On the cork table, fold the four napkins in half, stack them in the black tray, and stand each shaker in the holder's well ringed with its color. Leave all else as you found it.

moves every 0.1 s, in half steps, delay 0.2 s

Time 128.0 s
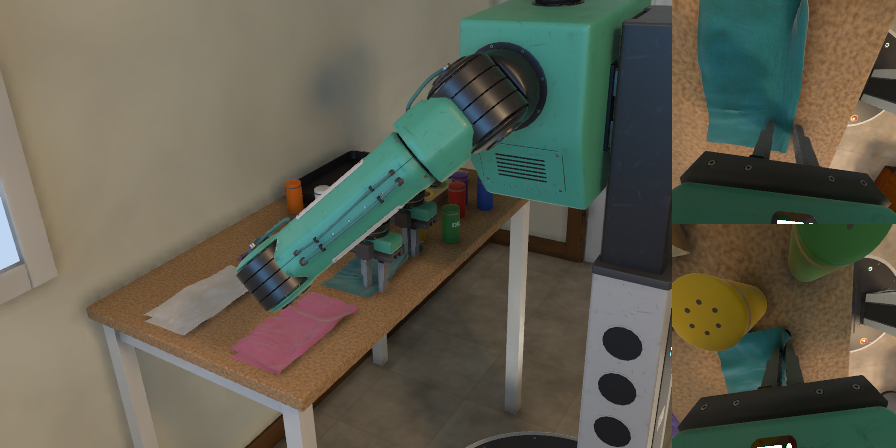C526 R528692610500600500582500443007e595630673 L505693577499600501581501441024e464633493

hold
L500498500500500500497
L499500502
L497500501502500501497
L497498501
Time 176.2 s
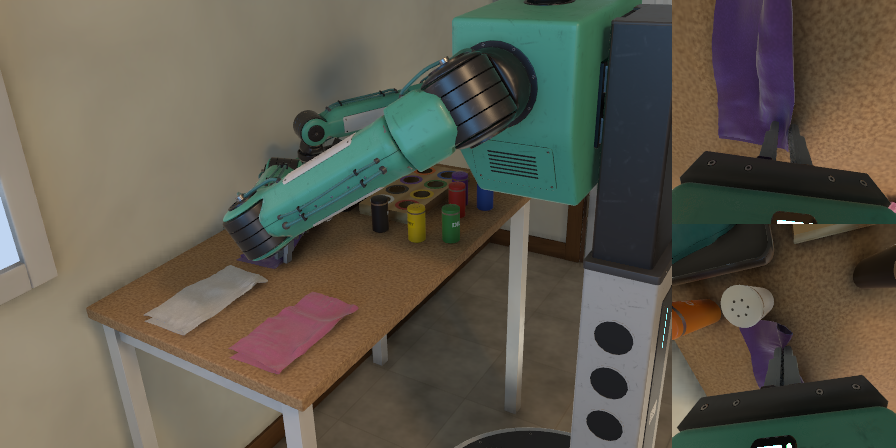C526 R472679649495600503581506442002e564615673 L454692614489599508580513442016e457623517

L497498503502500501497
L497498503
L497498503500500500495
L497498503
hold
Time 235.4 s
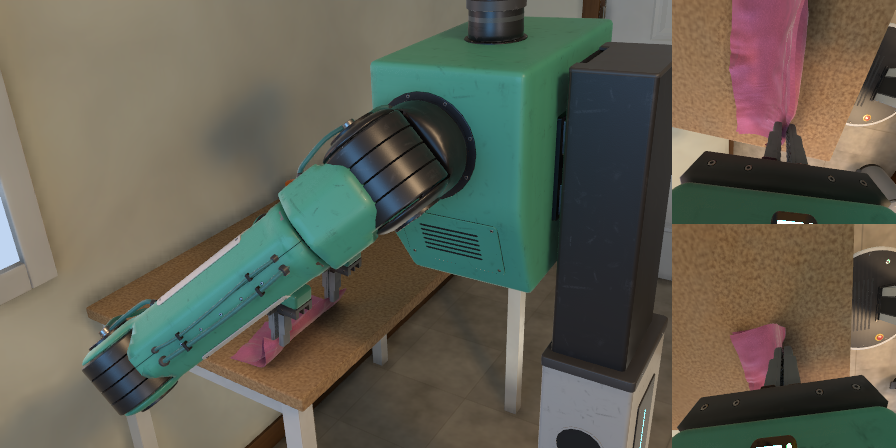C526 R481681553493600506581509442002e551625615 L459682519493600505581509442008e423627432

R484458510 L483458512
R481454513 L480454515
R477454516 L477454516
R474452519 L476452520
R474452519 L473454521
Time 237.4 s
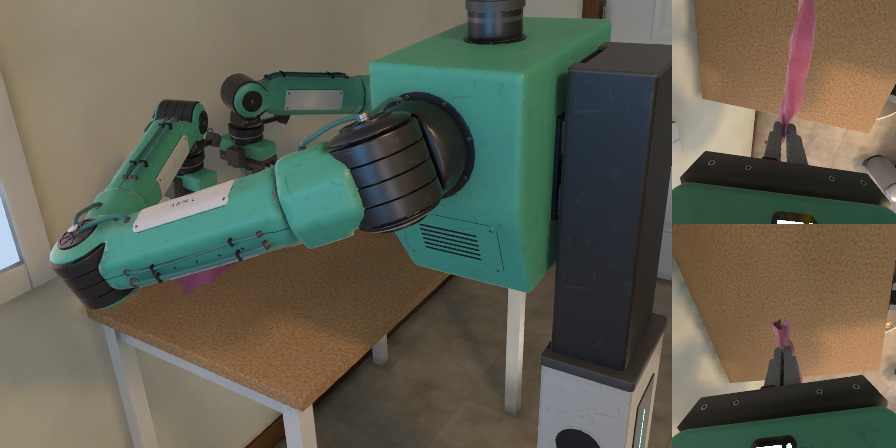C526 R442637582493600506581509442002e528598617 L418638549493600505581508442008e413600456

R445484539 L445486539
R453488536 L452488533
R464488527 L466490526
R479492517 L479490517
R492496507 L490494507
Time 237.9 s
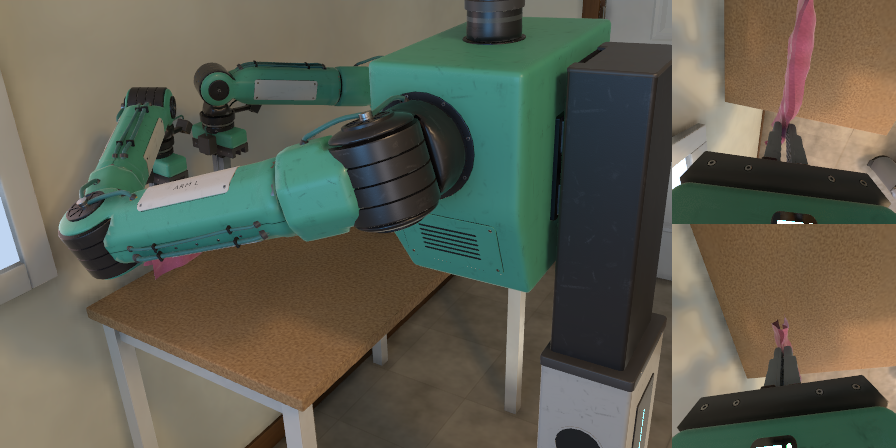C526 R427633593493600506581509442002e520593613 L403634560493600505581509442008e414595465

hold
R501496498500500500500
hold
hold
hold
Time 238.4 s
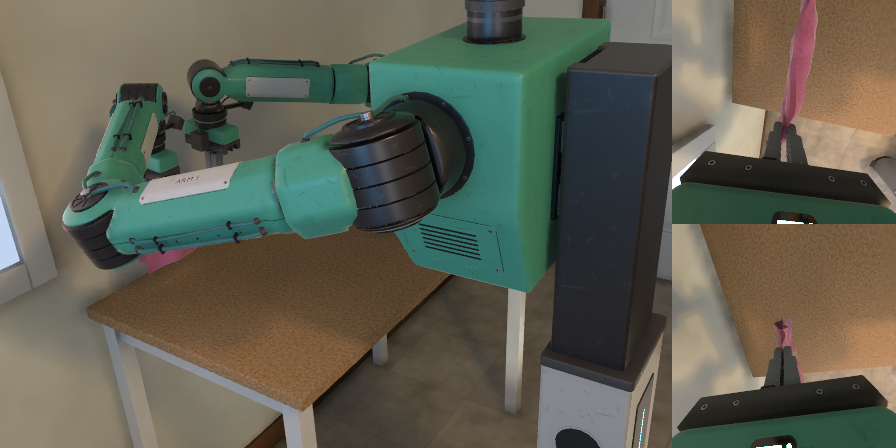C526 R425633594493600506581509442002e519592613 L401633561493600506581509442008e414595466

L503498499
hold
hold
hold
hold
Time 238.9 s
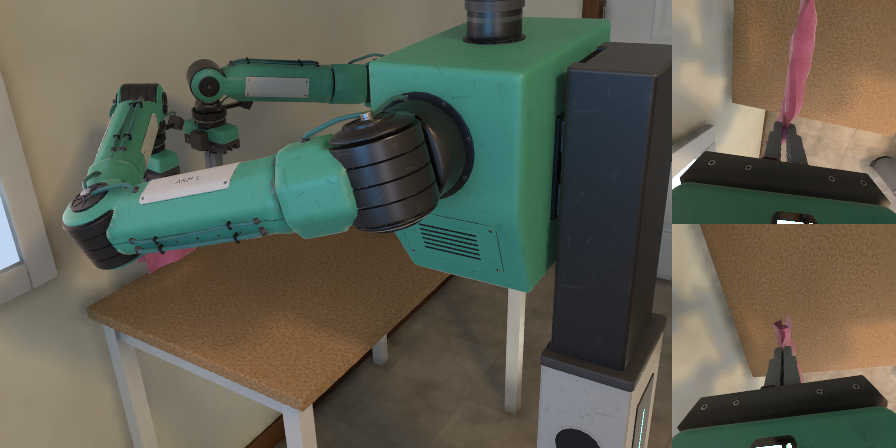C526 R425633594493600506581509442002e519592613 L401634561493600506581509442008e414595466

hold
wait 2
B500499500
B500496500
B501489500
B502482500
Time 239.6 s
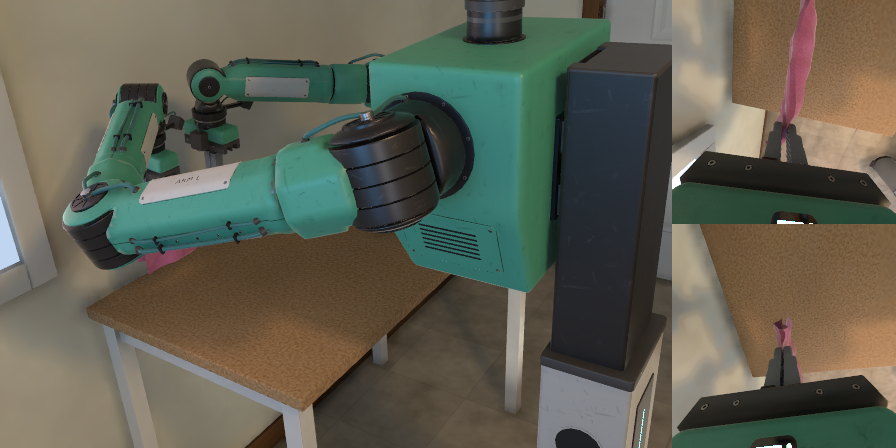C526 R425633594493600506581509442002e519592613 L401634562493600506581509442008e415595467

B502475500
R506500505 B503469499
B503462499
B504456500
B504451500
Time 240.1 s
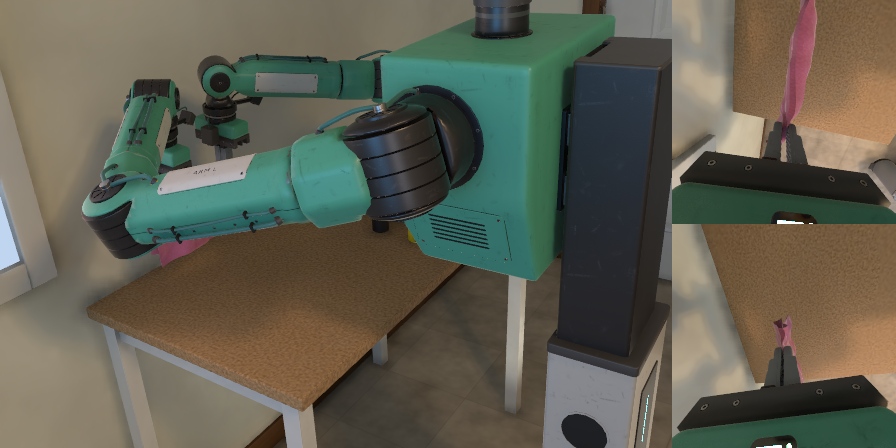C526 R432633605493600506581509442002e527592626 L408633572493600506581509441008e422595479

B505446500
B505442499
B505437499
B505434499
B506432499
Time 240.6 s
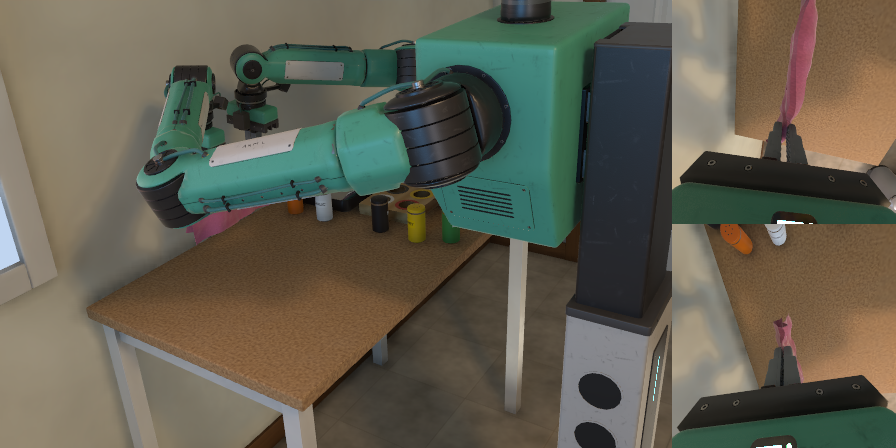C526 R446633629493600506581509442002e542592651 L422634597493600506580509441008e437595505

B506428499
B506428500
B506427499
B507427499
B507426499
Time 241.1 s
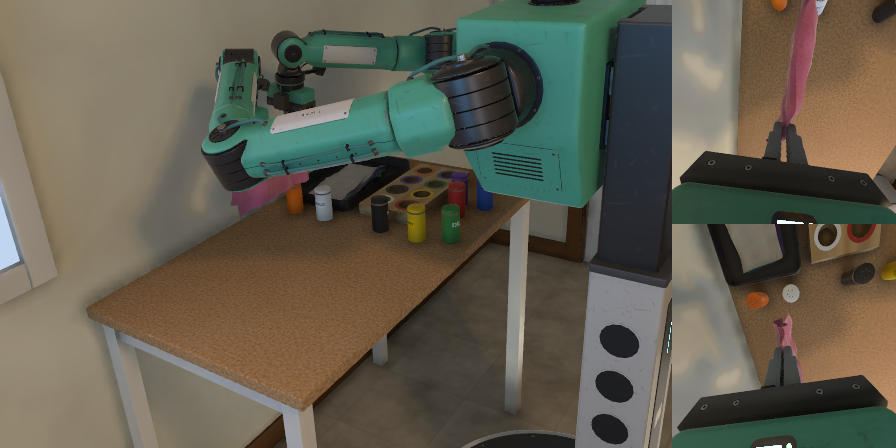C526 R466633662493600506581509442002e562592684 L442634630493600506580509441008e457595538

B506428499
B506429499
B506432500
B505435500
B505439499
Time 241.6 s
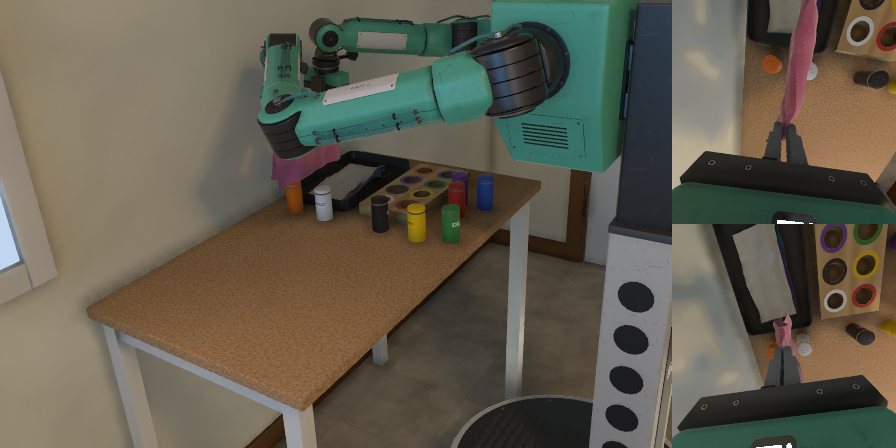C526 R487633696493600506580509441002e582592717 L463633664493600506580509441008e477595571

B505443499
B505447499
B504453500
B503459500
B503465499
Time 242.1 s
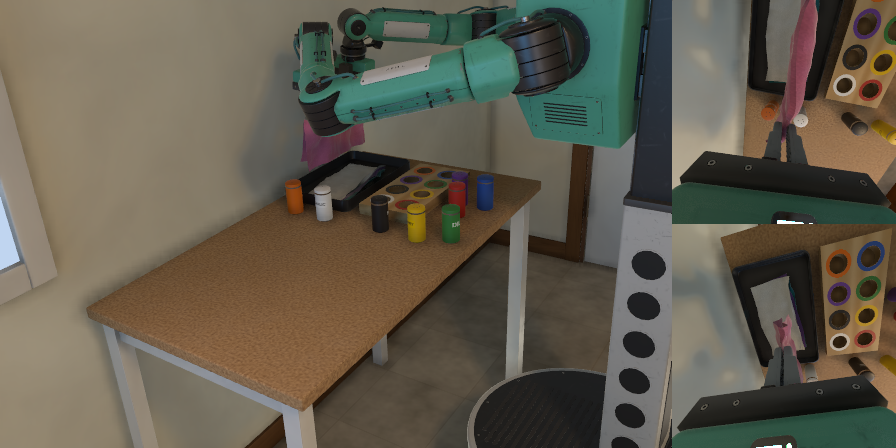C526 R503633723493600506580509441002e598592742 L479633691493600506580509441008e492595597

B503470499
B502477500
B501485500
B501492500
hold
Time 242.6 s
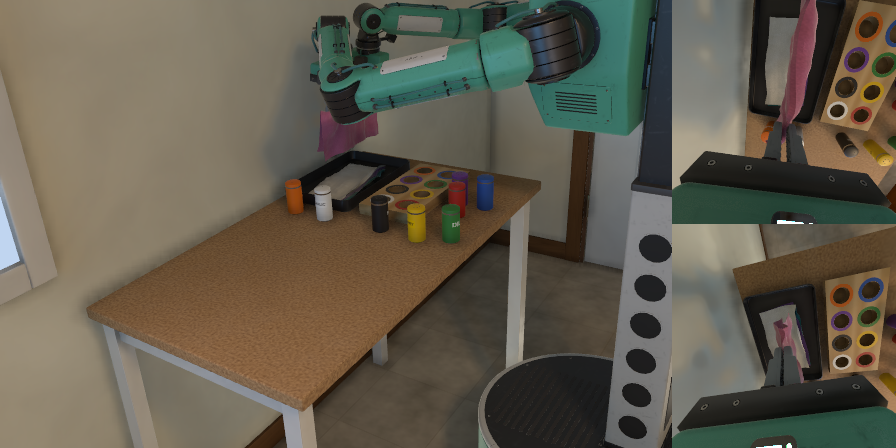C526 R512633737493600506580509441002e606592755 L488634705493600506580509441008e500595609

hold
hold
hold
hold
hold
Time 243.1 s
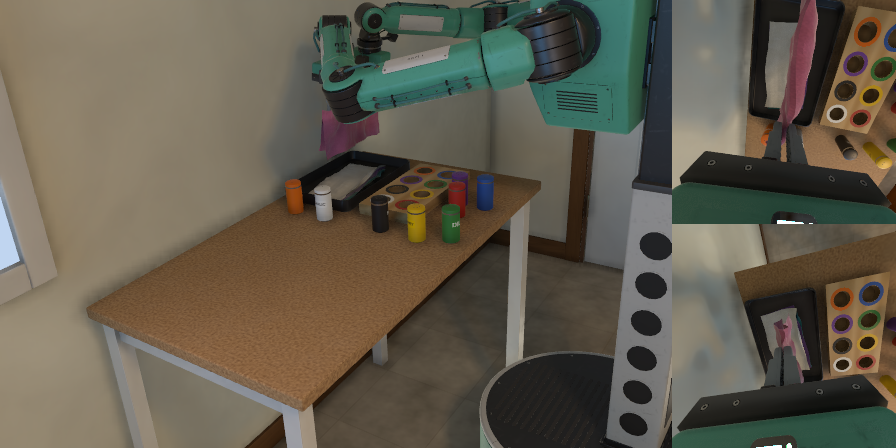C526 R512633738493600506580509441002e606592755 L488634705493600506580509441008e500595610

hold
hold
hold
R500498500 L500498500
R490504507501500503500 L490504507501500503500
R476510515503500503500 L476510514503500503500
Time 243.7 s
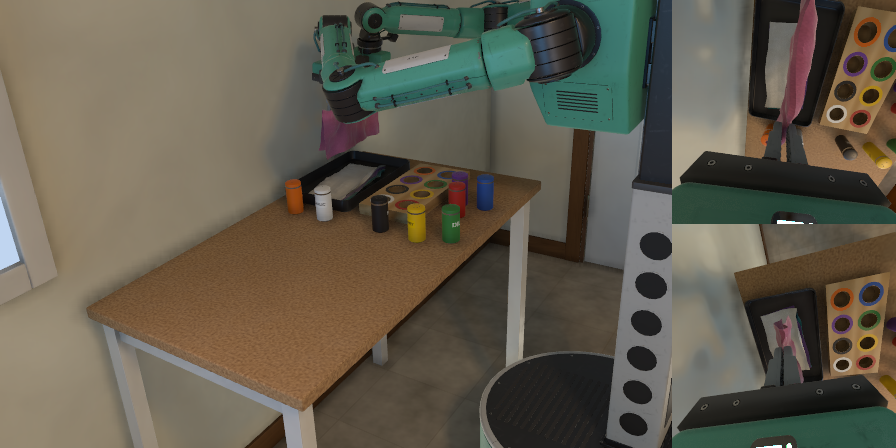C526 R512633738493600506580509441002e606592755 L488634705493600506580509441008e500595610

R458522525505498504500 L458522525505500504500
R443530534504498506500 L445530534504498506500
R439536538504500506500 L439538538504498506500
R441540539504500506500 L440538536504500506500
R450538532506500507500 L451538531504500506500
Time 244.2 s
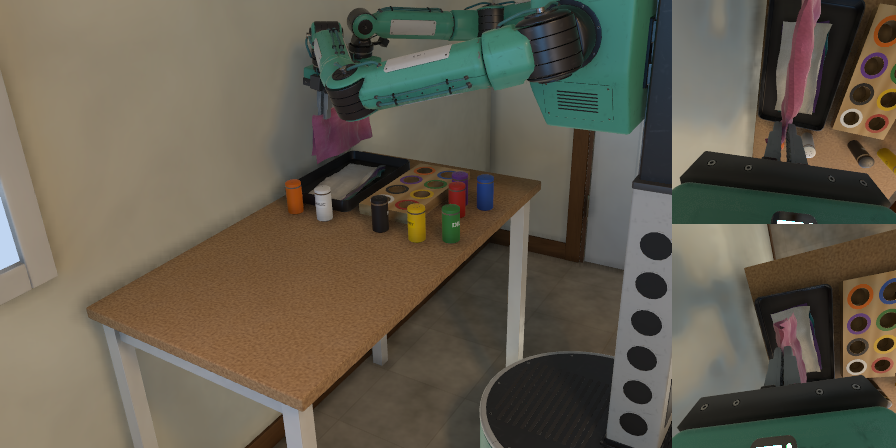C526 R502639744490599508580513442002e599593749 L478639712490599508580513442008e503595617

R463538523506500507500 L463536523504500506500
R481536513 L481536513504500506500
R493536506505498504500 L491534505505500504500
R497536503505498504500 L497536501505500504500
R499536502504500506500 L497536501505500504500
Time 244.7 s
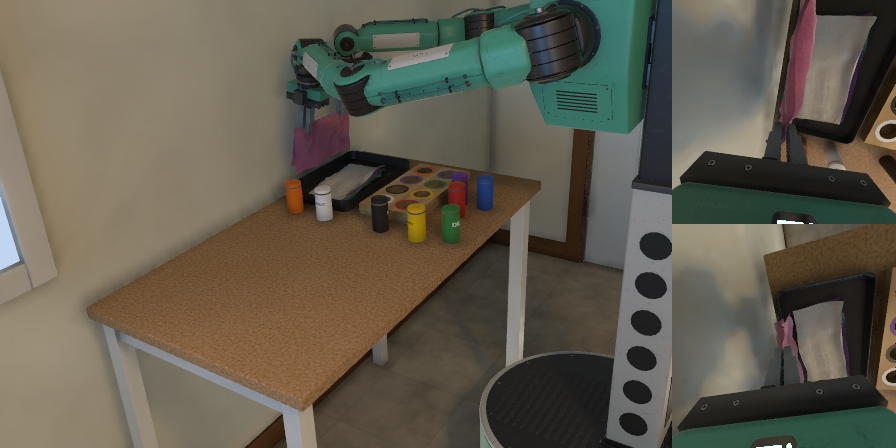C526 R491649751486598511580518442002e593595742 L467650718485598511579518442008e507597623

R499534502 L498534504502500505500
R499532502503500503500 L499532502503500503500
R499528502503500503500 L500528500503500503500
R501522498504500506500 L499522497505500504500
R506516496 L506518496
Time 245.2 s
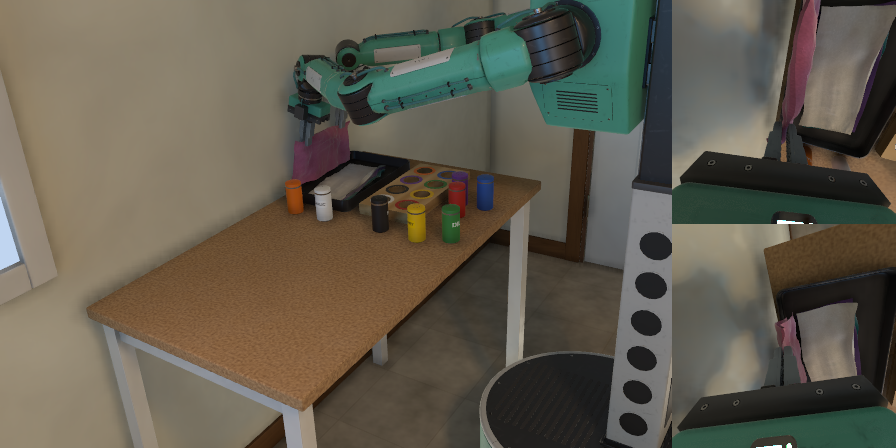C526 R490659752482597514579523443002e593600741 L466660719482597514579523443008e508602623

R510512493503500503500e503502503 L510512493503500503500
R515510491503500503500e509504509 L516508490502500505500e495506487
R518506489503500503500 L520508485502500505500
R522508486503500503500 L523508484503500503500
R522508486502500505500 L523508484503500503500
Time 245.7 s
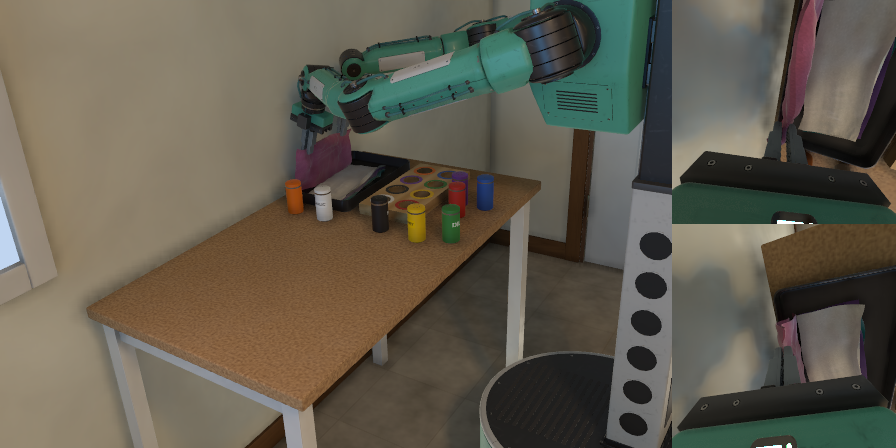C526 R492664750478596517578528444002e597602744 L468665717477596516578528443008e507605618

R520512485502500505500 L523510484503500503500
R519512487503500503500 L523512484503500503500
R520512485503500503500 L523514484503500503500
R522514486503500503500 L523514484503500503500
R523516484503500503500 L523514484503500503500
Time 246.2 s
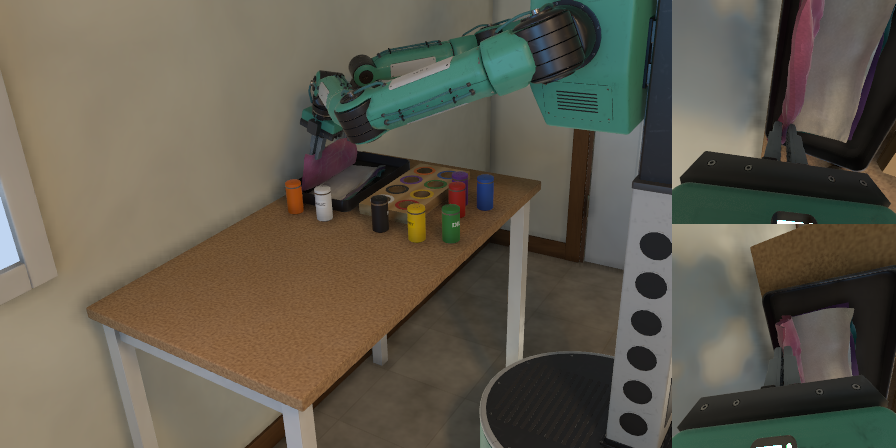C526 R496667747475595519577532445002e603606748 L473668714475595519577531444008e505609611

R522516486503500503500 L523516484503500503500
R522516486503500503500 L523516484503500503500
R520516485503500503500 L523516484503500503500
R520516485503500503500 L523516484503500503500
R519516487503500503500 L523518484503500503500
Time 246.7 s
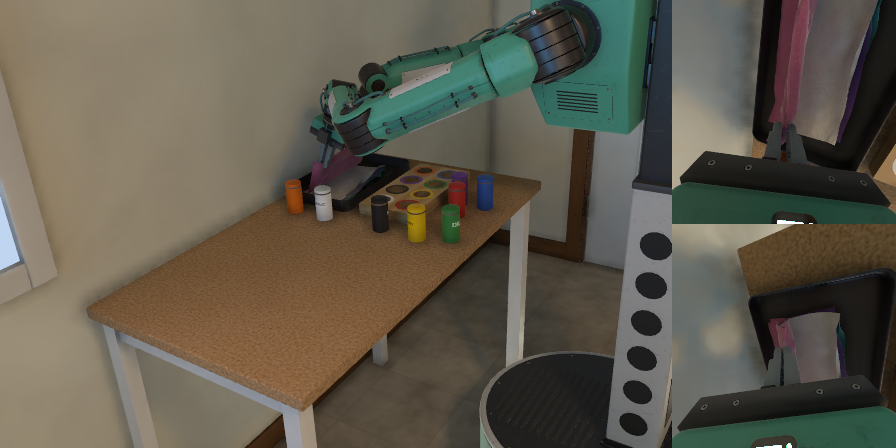C526 R502672743471593522576536446002e609610750 L480673709471593521576536445008e505613604

R522520486 L523516484
R523520484501500503500 L523518482501500503500
R520520485503500503500 L523518484503500503500
R519518487503500503500 L522518486503500503500
R519516487503500503500 L520516485
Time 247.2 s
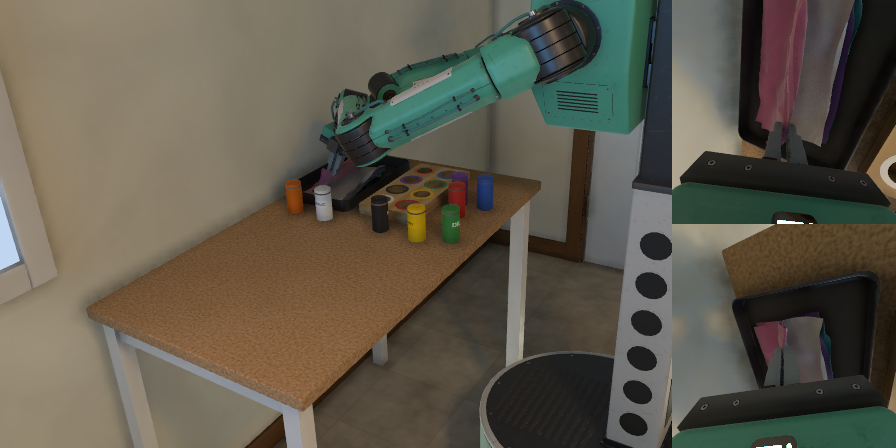C526 R507678739469592523575539446002e613614752 L485678705469592523574539446008e506617599

R518512489 L520516485501500503500e502506490
R517512488501500503500 L519516487503500503500
R517510488503500503500 L518516489
R517510488 L517516488502500501500
R515506491501500503500 L516514490503500503500
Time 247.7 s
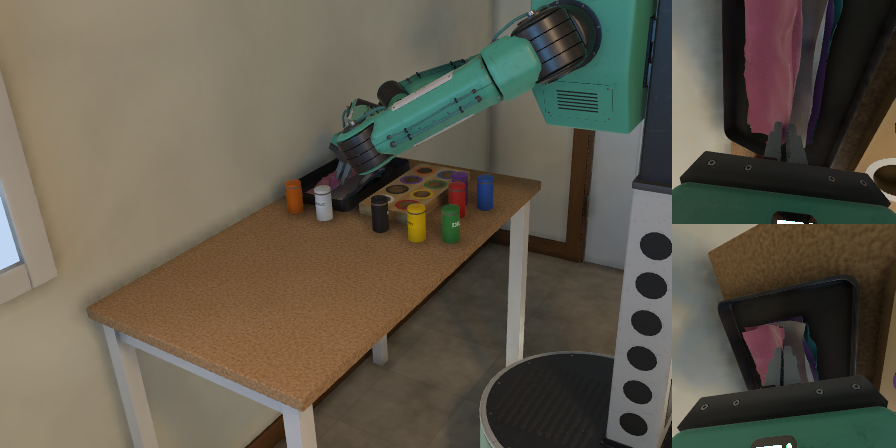C526 R512682736466591525574542447002e617617752 L490683702466591525574542447008e506620595

R512506492501500503500 L513510491
R510504493 L510506493501500503500
R504500495502500501500
hold
hold
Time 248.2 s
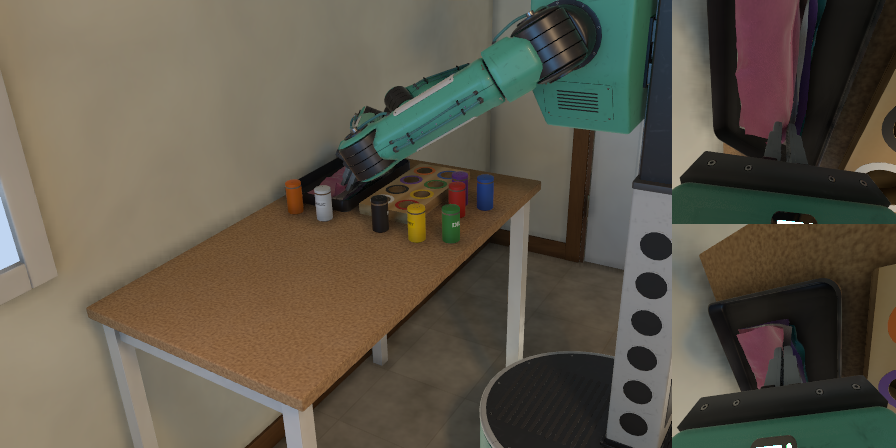C526 R514683735465590526573544448002e619619753 L493686700465590526573544447008e507622593

R502498501 L501498498
hold
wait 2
R503498497502500501510 L503498497500500500510
R504498495502500501515 L504498495500500500511
R506498496 L505498494
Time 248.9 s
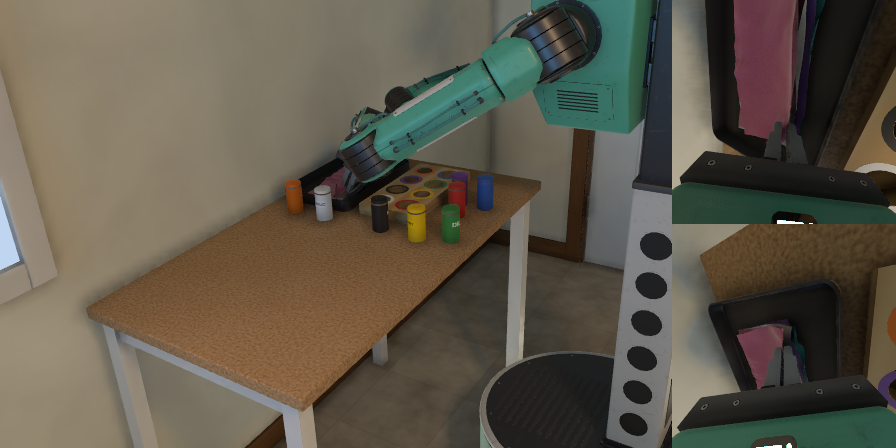C526 R514683735465590527573544448002e619619753 L493686700465590526573544447013e507622593

R506498496499500502504 L505498494502500501503
R507496494 L507496494
R507494494500500500505 L508496493500500500500
R506490496 L507494490
R508488497 L506492487
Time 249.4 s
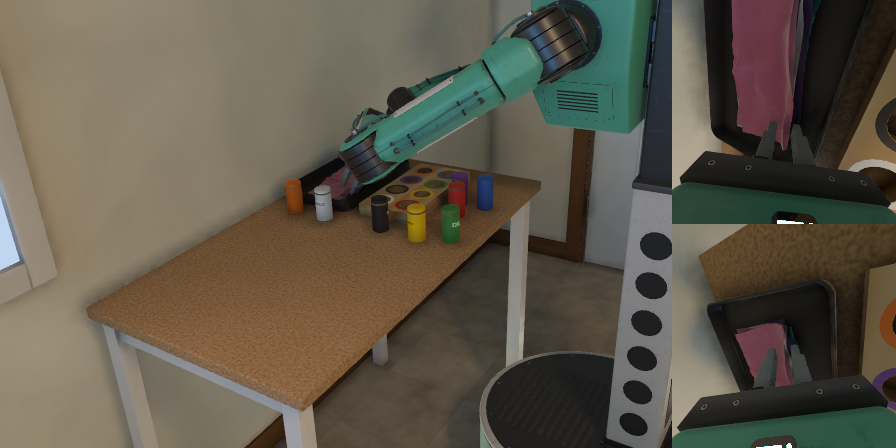C526 R515683733464589527573545448026e620619753 L494685698464590526573544448022e507622591

R508486497499500497500 L507490485498500499500
R507482494497500497500 L509488484497500497503
R506478492495500496500e493484506 L511486485496500494500
R507476494496500494503 L512484488496500494500
R506472496496500494500 L511482490495500496500
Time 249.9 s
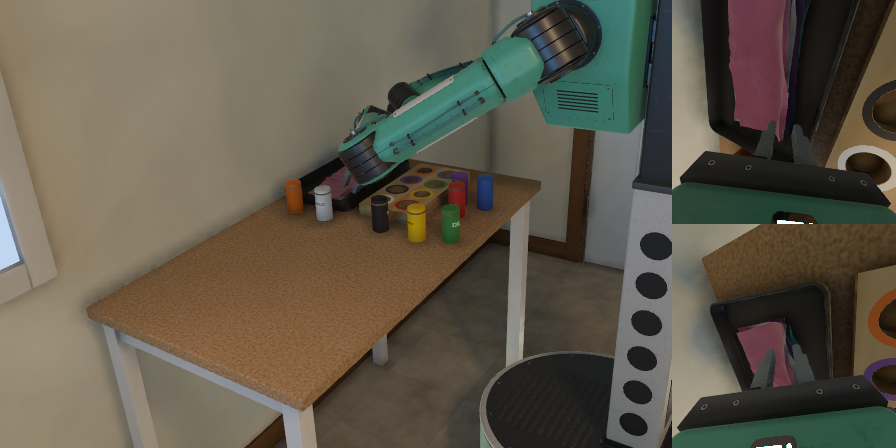C526 R517679732467591525574541447026e620617754 L496683694467591524574541447025e506621589

R506472496496500494500 L508480493495500496500
R506474496493500492500 L507476494495500491500
R504474495492500490500 L506470496492500488500
R504474495491500487500 L504466500491500487500
R504474495491500487500 L505464502491500487500
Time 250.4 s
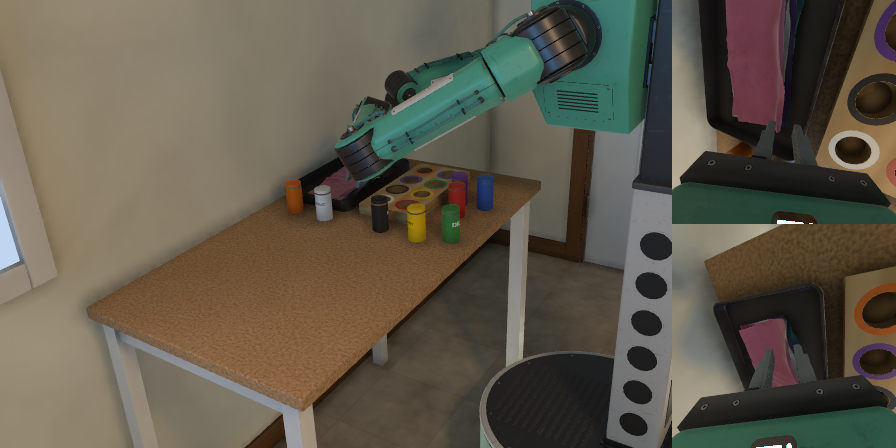C526 R518672732474595520577532445029e619613756 L498677693474595519577532445025e504619589

R508476497491500487500 L505464504491500487500
R509476495491500487500 L501464507491500487500
R507478494491500487500 L496466509491500487500
R506480496491500487500 L491468511490500489500
R507484494491500487500 L492474512490500489500
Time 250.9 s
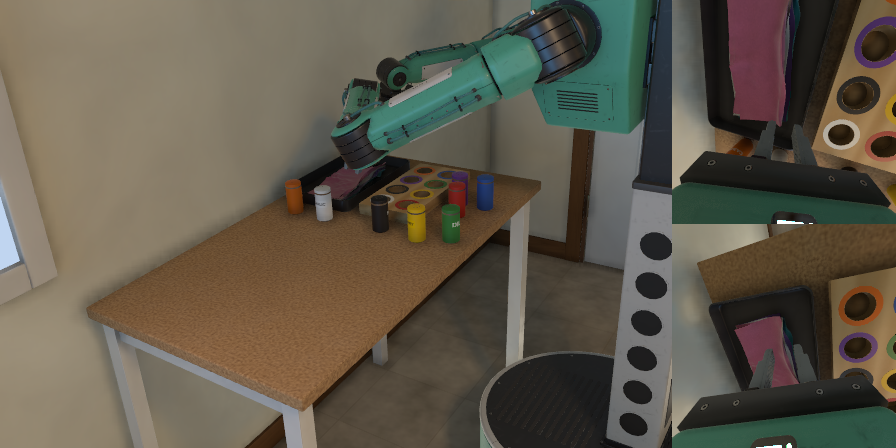C526 R519667731485598512580519443029e615609755 L497669695485598512580519442025e503614595

R507488494492500490500 L497482507492500488500
R503492497494500493500 L499490502495500491500
hold
hold
hold
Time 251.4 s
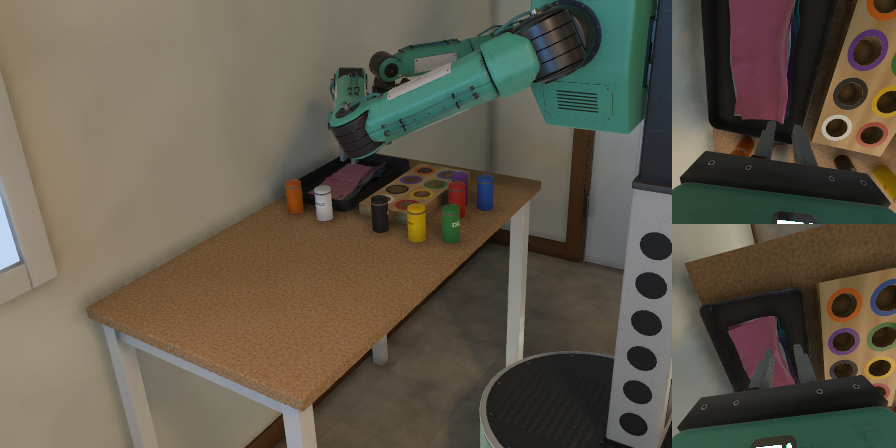C526 R520664730493600506581509442029e613608754 L496665697493600506580509441025e503611600

R510494493499506497503 L494506504499500502493
R518488489497512497507 L482516510499500502487
R528480482497514497500 L470530517
R536476474497514497504 L464540521500500500496
R543472467495514496500 L460546526
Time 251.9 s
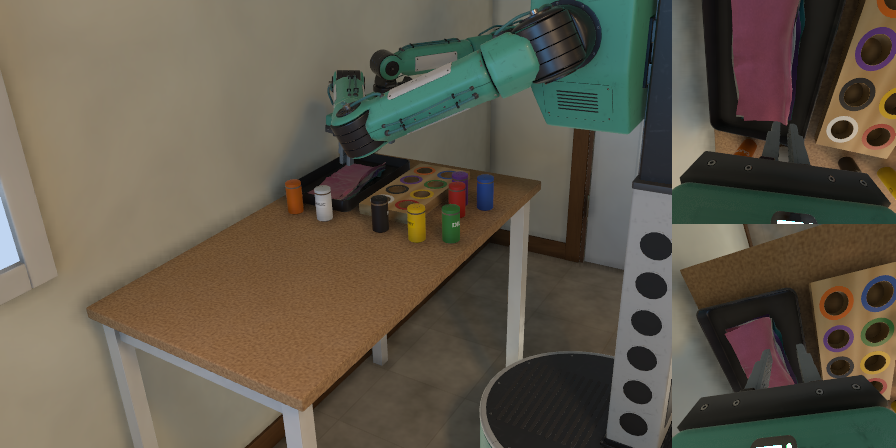C526 R524662727495600505576506435040e614608755 L491670699493600505580509441005e504612602

R548472462495514496504 L458548525502500501494
R550478463495514496500e516500509 L465546519e514504537
R550486463495514496500 L476542514
R549492460497514497500 L486536507
R550498457499516497504 L494532504500500500500
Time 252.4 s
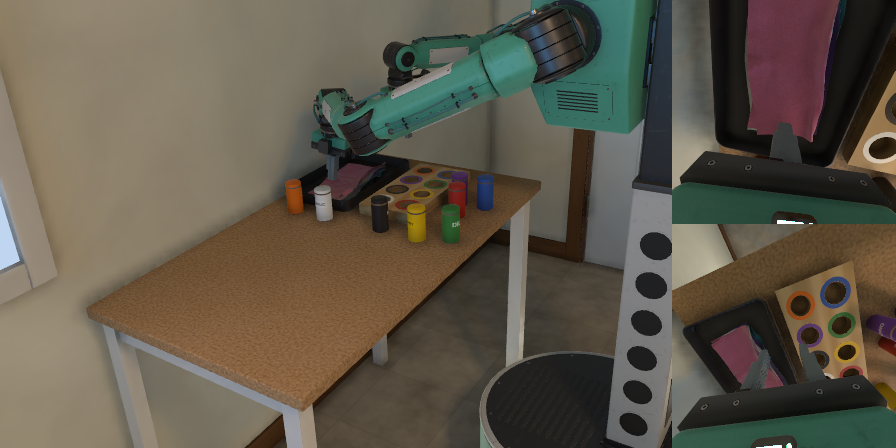C526 R535657719499600501568502427044e620609758 L482681705493600506581509441000e507613611

R552502453501518498500 L497528501
R554502448500518500500 L500526500
R558502440500516500500 L500520500
R559502437500516500503 L500512500
R562504431498516499500
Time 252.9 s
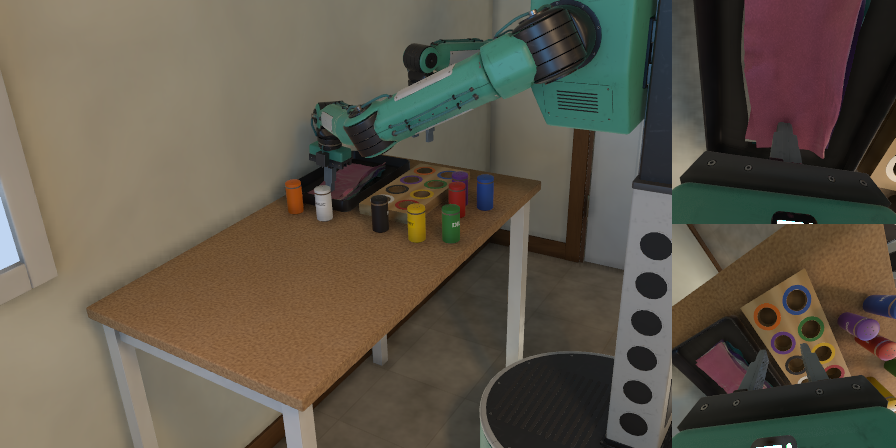C526 R551657704499600501554501416051e625614758 L481690706493600506581509441000e510616614

R562502431500518500500e504518491 L501500498
R560502430500518500500e494496499
R557502431500516500504e489498495 L499500502
R556504435498516499500e489504491 L498500505
R553504436498518499500e484498493 L497498507
